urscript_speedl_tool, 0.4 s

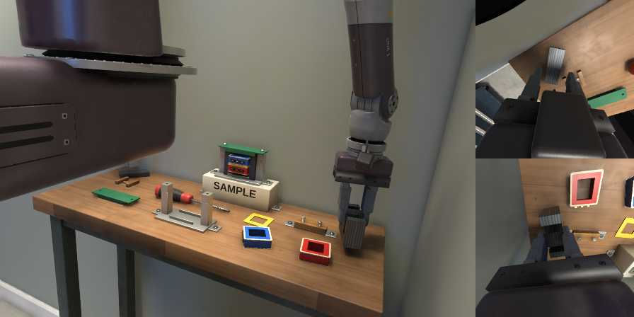R 244 258 569, 0 100 -1, -98 0 20, 32. L -292 273 893, 10 99 8, 46 2 -89, 50. Base. Camera 323, 2 27 96, 100 -7 0

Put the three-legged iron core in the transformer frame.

speedl(in_tool([-0.001, 0.187, -0.072, -0.03, -0.02, -0.73]), a=5) # right
rq_move(255) # right
speedl(in_tool([-0.001, -0.001, 0.000, 0.00, 0.00, 0.00]), a=5) # left
rq_move(120) # left
set_base([0.000, 0.000, 0.000])
